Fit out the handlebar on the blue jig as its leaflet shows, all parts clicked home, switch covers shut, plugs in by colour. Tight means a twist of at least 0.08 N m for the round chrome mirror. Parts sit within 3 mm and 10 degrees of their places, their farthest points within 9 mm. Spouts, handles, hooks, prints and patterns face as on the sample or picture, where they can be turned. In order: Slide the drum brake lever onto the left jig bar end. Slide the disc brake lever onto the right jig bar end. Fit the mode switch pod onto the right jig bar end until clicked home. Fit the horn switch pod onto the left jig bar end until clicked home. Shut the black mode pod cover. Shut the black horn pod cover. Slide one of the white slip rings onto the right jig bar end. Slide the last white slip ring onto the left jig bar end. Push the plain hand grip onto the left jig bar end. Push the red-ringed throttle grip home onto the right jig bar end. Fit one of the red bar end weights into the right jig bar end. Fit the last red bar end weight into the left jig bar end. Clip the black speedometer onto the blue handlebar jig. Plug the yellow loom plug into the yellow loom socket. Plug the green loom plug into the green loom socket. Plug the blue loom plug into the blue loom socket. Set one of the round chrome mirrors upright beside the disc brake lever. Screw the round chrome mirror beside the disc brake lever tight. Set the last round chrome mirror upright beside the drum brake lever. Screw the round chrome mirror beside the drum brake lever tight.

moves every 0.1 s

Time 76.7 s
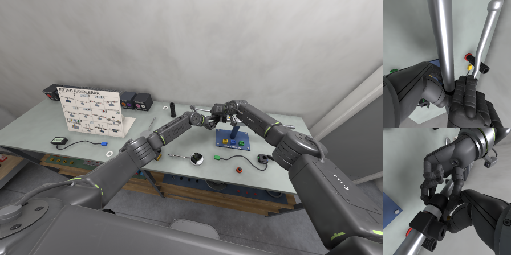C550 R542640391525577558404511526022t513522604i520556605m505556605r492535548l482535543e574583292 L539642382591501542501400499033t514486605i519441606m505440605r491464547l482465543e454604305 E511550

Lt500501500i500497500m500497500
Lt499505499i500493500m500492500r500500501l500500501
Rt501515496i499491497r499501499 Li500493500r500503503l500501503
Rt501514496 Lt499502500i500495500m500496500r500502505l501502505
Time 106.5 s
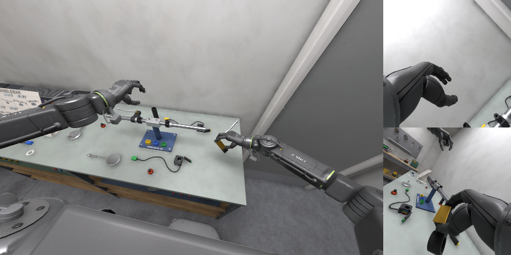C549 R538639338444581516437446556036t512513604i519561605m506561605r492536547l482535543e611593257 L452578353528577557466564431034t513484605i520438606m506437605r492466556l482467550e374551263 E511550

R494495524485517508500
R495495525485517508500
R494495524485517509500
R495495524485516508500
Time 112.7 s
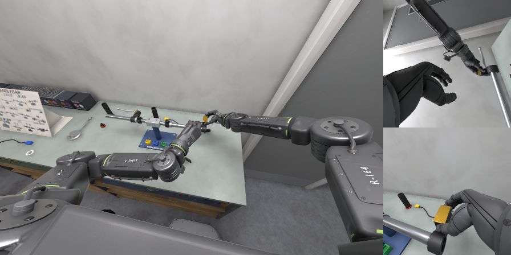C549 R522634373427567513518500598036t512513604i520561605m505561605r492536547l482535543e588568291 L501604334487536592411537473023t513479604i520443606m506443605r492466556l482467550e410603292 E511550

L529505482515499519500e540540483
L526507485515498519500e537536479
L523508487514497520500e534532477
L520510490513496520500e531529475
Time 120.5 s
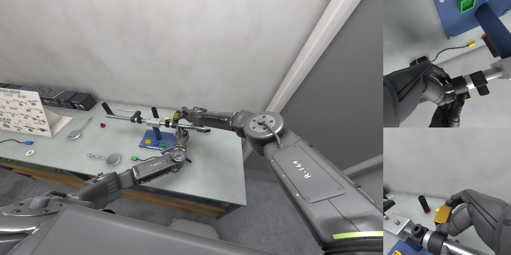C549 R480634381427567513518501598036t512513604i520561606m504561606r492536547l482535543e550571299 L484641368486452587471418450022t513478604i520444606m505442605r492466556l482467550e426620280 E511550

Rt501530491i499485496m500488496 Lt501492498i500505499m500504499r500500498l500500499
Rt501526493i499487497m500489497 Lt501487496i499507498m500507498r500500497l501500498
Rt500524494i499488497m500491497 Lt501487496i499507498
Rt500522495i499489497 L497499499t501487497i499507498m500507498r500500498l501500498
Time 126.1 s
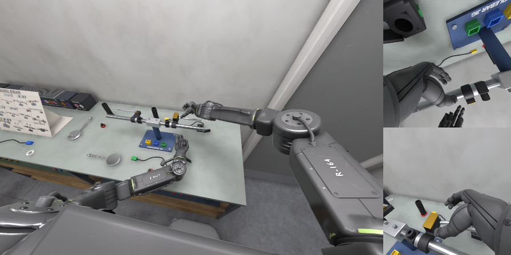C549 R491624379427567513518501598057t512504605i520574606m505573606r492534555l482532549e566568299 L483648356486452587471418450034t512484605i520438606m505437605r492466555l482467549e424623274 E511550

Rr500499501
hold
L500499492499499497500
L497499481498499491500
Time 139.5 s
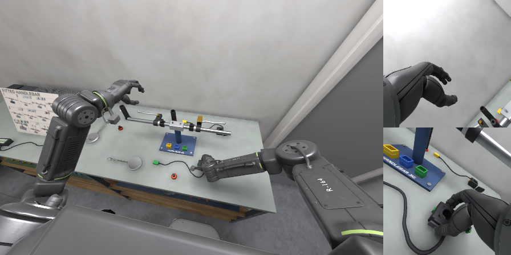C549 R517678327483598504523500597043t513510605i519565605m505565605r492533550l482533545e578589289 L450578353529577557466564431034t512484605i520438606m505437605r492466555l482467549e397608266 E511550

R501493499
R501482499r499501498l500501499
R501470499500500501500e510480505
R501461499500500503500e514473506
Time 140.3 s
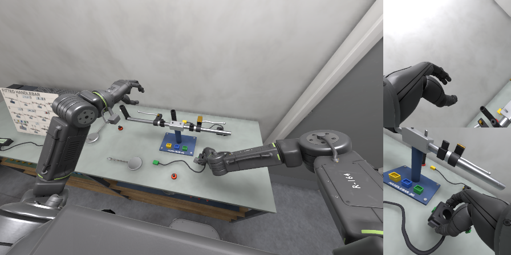C549 R517657327470595504523503597043t513510605i519565605m505565605r491534548l482534544e589577289 L451578353529577557466564431034t512484605i520438606m505437605r492466555l482467549e397608266 E511550

R504448498500501523500e539480481
R504448499500501524500e537484478
R504448499500502524500e534485477
R503449499499501524500
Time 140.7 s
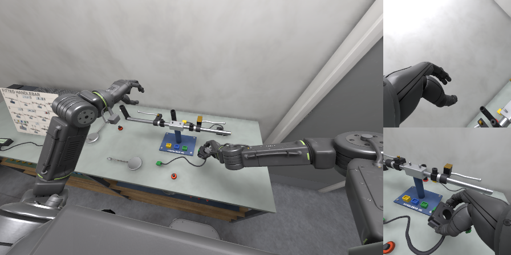C549 R517639327446584505523509597043t513510605i519565605m505565605r491534548l482534544e601570282 L450578353529577557466564431034t512484605i520438606m505437605r492466555l482467549e396608266 E511550

R503449499499501524500
R503450499500501523500t502539487r500501499l500501499
R503450498500502523500e525492475
R503450498500502524500e520493477
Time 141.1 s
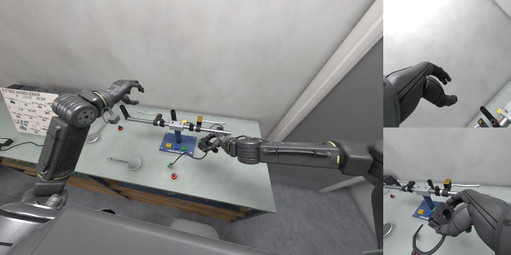C549 R517622327426567506522515596043t511510604i519565605m505565605r491535547l482534543e610567273 L450578353529577557466564431034t512484605i520438606m505437605r492466555l482467549e396608266 E511550

R503450498500501524500
R502451498500501524500
R502455499500501521500
R502463499500501518500
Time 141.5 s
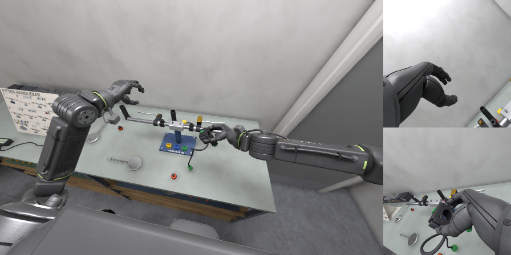C549 R517605327411545508519520596043t510510604i519565605m505565605r491535547l482535543e616566266 L450578353529577557466564431034t512484605i520438606m505437605r492466555l482467549e396608266 E511550

R501473499500501513500t506540487r500501500
hold
hold
hold
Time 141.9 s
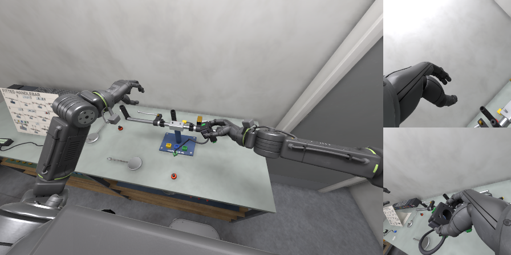C549 R517598327407535509517522596043t511510604i519565605m505565605r492536547l482535543e618566263 L450578353529577557466564431034t512484605i520438606m505437605r492466555l482467549e396608266 E511550

hold
hold
hold
hold
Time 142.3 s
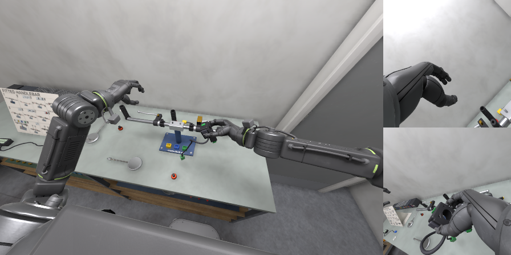C549 R517598327407535509517522596043t511510604i519565605m505565605r492536547l482535543e618566263 L450578353529577557466564431034t512484605i520438606m505437605r492466555l482467549e396608266 E511550

R500500498
hold
hold
hold
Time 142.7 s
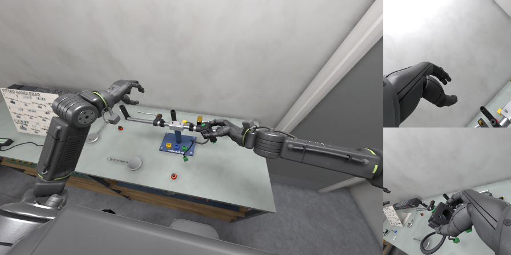C549 R517599327407535509517522596043t511510604i519565605m505565605r492536547l482535543e618567263 L450578353529577557466564431034t512484605i520438606m505437605r492466555l482467549e396608266 E511550

hold
hold
hold
hold
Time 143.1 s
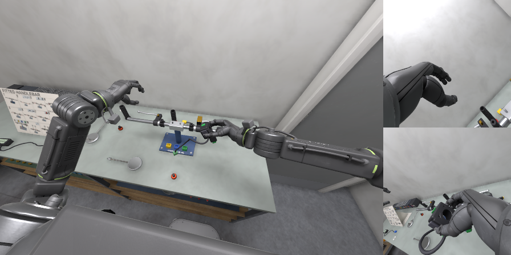C549 R517599327407535509517522596043t511510604i519565605m505565605r492536547l482535543e618567263 L450578353529577557466564431034t512484605i520438606m505437605r492466555l482467549e396608266 E511550

hold
hold
hold
Rt506540487
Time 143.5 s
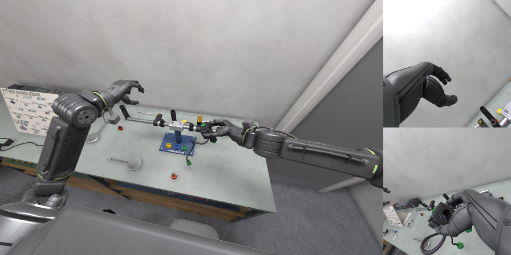C549 R517599327407535509517522596043t511510604i519565605m505565605r492536547l482535543e618567263 L450578353529577557466564431034t512484605i520438606m505437605r492466555l482467549e396608266 E511550

hold
hold
hold
hold
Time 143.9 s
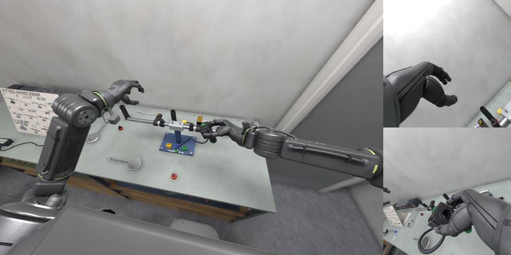C549 R517599327407535509517522596043t513510605i519565605m504565605r492536547l482535543e618567263 L450578353529577557466564431034t512484605i520438606m505437605r492466555l482467549e396608266 E511550

hold
hold
hold
hold
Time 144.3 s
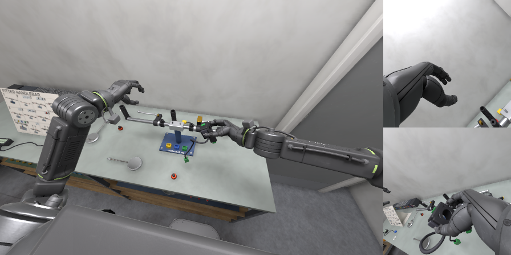C549 R517599327407535509517522596043t513510605i519565605m504565605r492536547l482535543e618567263 L450578353529577557466564431034t512484605i520438606m505437605r492466555l482467549e396608266 E511550

hold
hold
hold
hold
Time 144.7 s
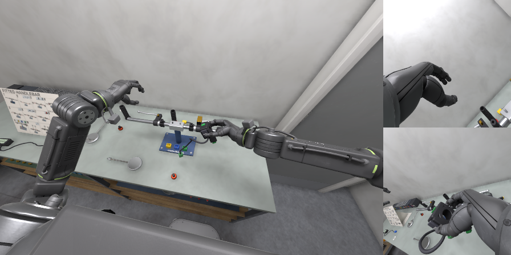C549 R517599327407535509517522596043t513510605i519565605m504565605r492536547l482535543e618567263 L450578353529577557466564431034t512484605i520438606m505437605r492466555l482467549e396608266 E511550

hold
hold
hold
hold
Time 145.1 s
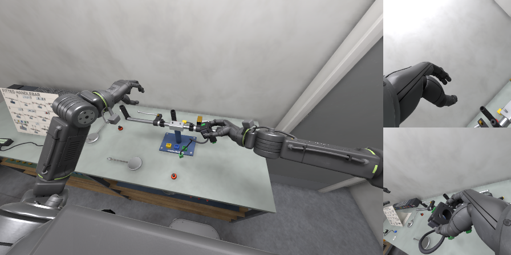C549 R517599327407535509517522596043t513510605i519565605m504565605r492536547l482535543e618567263 L450578353529577557466564431034t512484605i520438606m505437605r492466555l482467549e396608266 E511550

hold
R508486491499496505500
R517473484498493510500
R528463477499492516500
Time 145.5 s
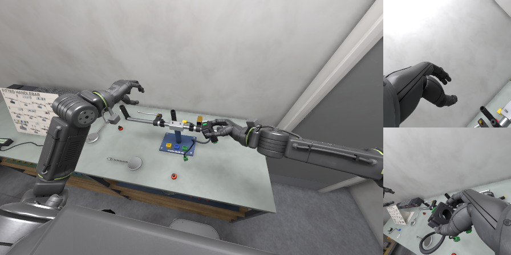C549 R519595325405531505513524596043t513510605i519565605m504565605r492536547l482535543e620564260 L450578353529577557466564431034t512484605i520438606m505437605r492466555l482467549e397608266 E511550

R535461475501492520500
R541470476505495522500
R545483479508499522500
R549502481511504520500t503540487m500481493
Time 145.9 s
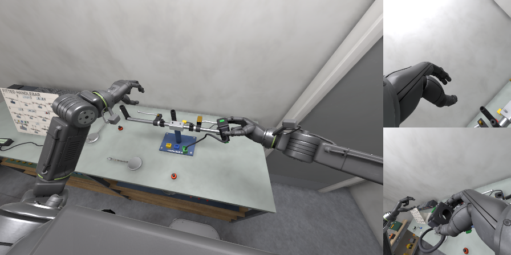C549 R531584317400508500502522598043t513509605i519565605m504565605r492536547l482535543e626561244 L450578353529577557466564431034t512484605i520438606m505437605r492466555l482467549e396608266 E511550

R553517484512508518500
R556530486514512515500
R555536487514514512500
R548535489513514509500
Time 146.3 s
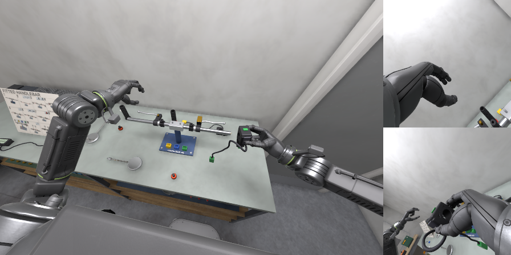C549 R549591313401489510509508599043t512509605i519565605m505565605r492536547l482535543e627569228 L450578353529577557466564431034t512484605i520438606m505437605r492466555l482467549e396608267 E511550

R538529491510512507500
R523519495506508504500
R510510497503504502500
hold
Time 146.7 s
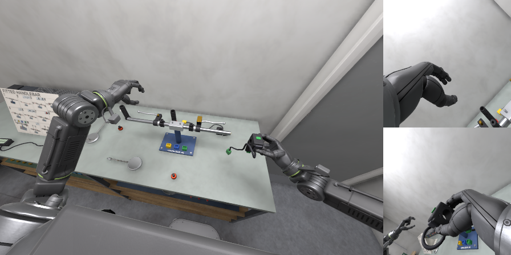C549 R559599311404482520520500598043t512509605i519565605m505565605r492536547l482535543e627571224 L450578354529577557466564431034t512484605i520438606m505437605r492466555l482467549e396608267 E511550

hold
hold
hold
R500499499
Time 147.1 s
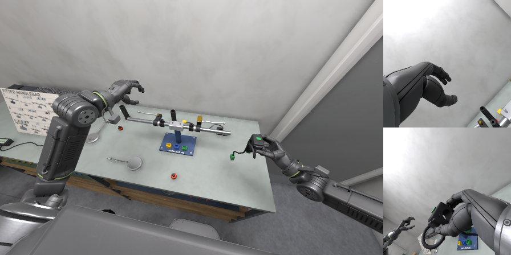C549 R559599311404482520520499598043t512509605i519565605m505565605r492536547l482535543e627572224 L450578353529577557466564431034t512484605i520438606m505437605r492466555l482467549e396608267 E511550

hold
hold
hold
hold
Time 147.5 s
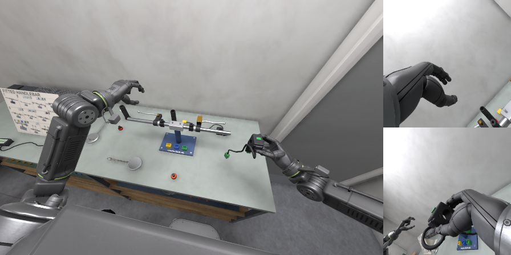C549 R559599311404482520520499598043t512509605i519565605m505565605r492536547l482535543e627572224 L450578353529577557466564431034t512484605i520438606m505437605r492466555l482467549e396608267 E511550

hold
hold
hold
hold
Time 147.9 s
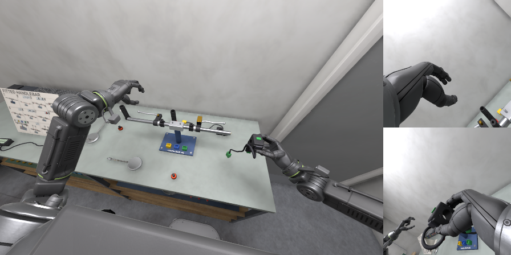C549 R559599311404482520520499598043t512509605i519565605m505565605r492536547l482535543e627572224 L450578353529577557466564431034t512484605i520438606m505437605r492466555l482467549e396608267 E511550

hold
hold
hold
hold
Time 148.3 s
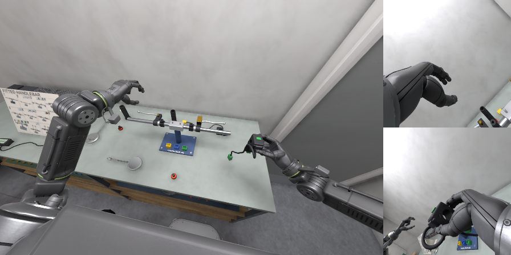C549 R559599311404482520520499598043t512509605i519565605m505565605r492536547l482535543e627572224 L450578353529577557466564431034t512484605i520438606m505437605r492466555l482467549e396608267 E511550

hold
hold
hold
hold
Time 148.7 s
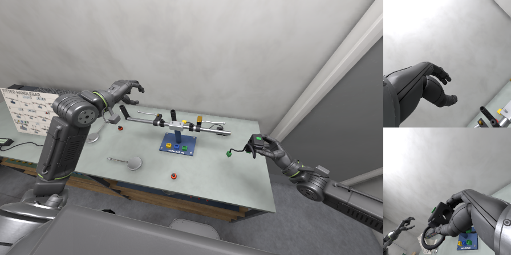C549 R559599311404482520520499598043t512509605i519565605m505565605r492536547l482535543e627572224 L450578353529577557466564431034t512484605i520438606m505437605r492466555l482467549e396608267 E511550

hold
hold
hold
hold
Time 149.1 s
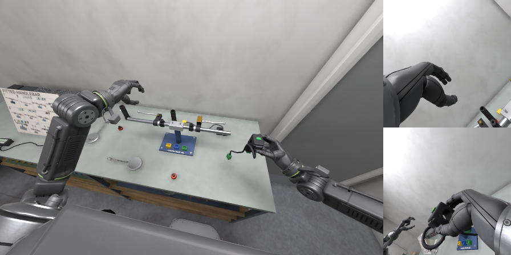C549 R559599311404482520520499598043t512509605i519565605m505565605r492536547l482535543e627572224 L450578353529577557466564431034t512484605i520438606m505437605r492466555l482467549e396608267 E511550

R491506487
R483513476
R476519466
R473522463
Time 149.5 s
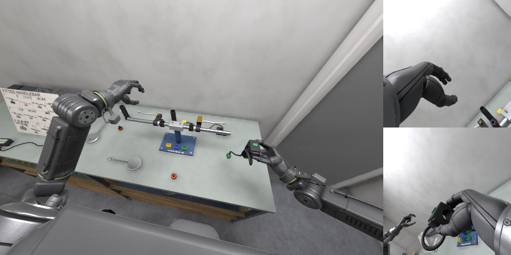C549 R555603305404482520520499598043t512509605i519565605m505565605r492536547l482535543e627573223 L450578353529577557466564431034t512484605i520438606m505437605r492466555l482467549e396608266 E511550

R472525463
R474528465
R479533471500500501500
R485539479
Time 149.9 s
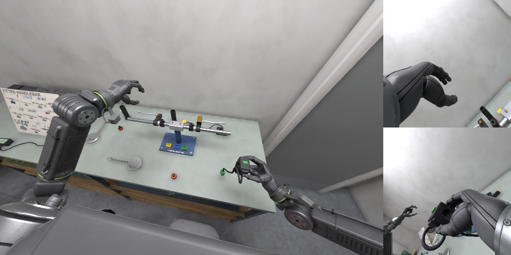C549 R546612294404482520521500598043t512509605i519565605m505565605r492536547l482535543e625578222 L450578354529577557466564431034t512484605i520438606m505437605r492466555l482467549e396608267 E511550

R492542490
R498543500
R505535517
R510527531500500499500e491518522
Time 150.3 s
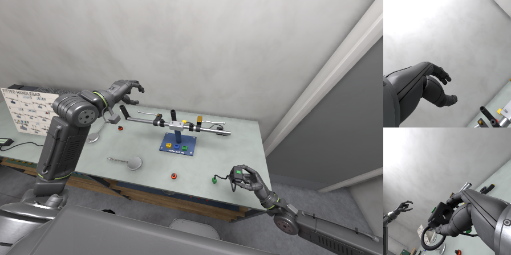C549 R545626294404481520520500598043t512509605i519565605m505565605r492536547l482535543e622588226 L450578354529577557466564431034t512484605i520438606m505437605r492466555l482467549e396608267 E511550

R514518542
R516514546
R516511548
R517510548
